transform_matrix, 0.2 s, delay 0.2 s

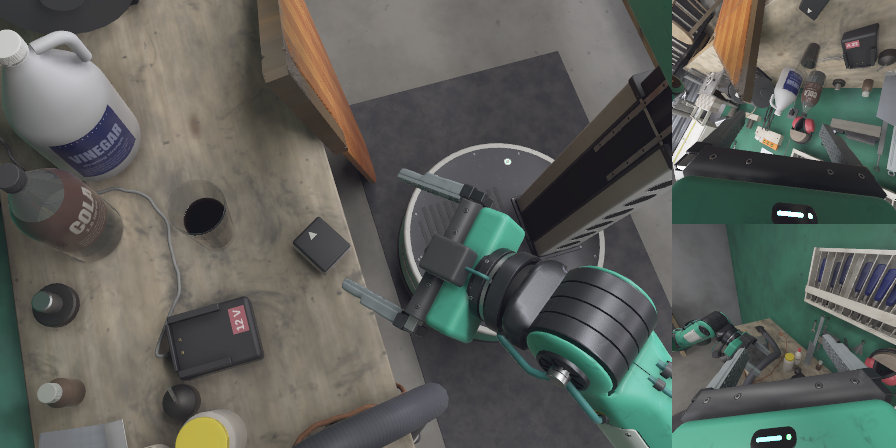R 452 -24 1566, 57 79 -22, 82 -52 25, 110. L 497 150 1347, 52 -66 -55, 68 70 -21, 110. Camera 582 278 1900, -7 -26 -96, -96 28 0
right matrix: -0.085 0.818 0.569 0.452 0.324 -0.517 0.792 -0.024 0.942 0.251 -0.221 1.566; gripper: 0.110
left matrix: -0.524 0.678 0.516 0.497 0.261 0.704 -0.661 0.150 -0.811 -0.212 -0.545 1.347; gripper: 0.110

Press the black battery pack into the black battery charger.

right matrix: -0.086 0.818 0.568 0.453 0.323 -0.517 0.793 -0.024 0.943 0.252 -0.220 1.566
left matrix: -0.019 0.877 0.479 0.512 0.723 0.343 -0.599 0.118 -0.690 0.335 -0.641 1.284
